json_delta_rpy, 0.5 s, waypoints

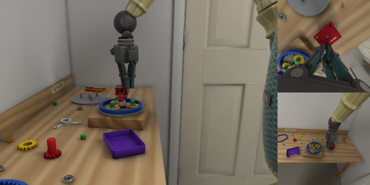R 636 -240 93, -3 3 -100, -73 -68 0, 7. Camera 392 642 295, 21 -94 -25, -98 -22 0

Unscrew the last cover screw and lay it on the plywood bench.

{"arm": {"position": {"x": -4.1, "y": -16.8, "z": 0.9}, "rotation": {"roll": 0.4, "pitch": -0.1, "yaw": 68.7}, "grip": 0.00}}
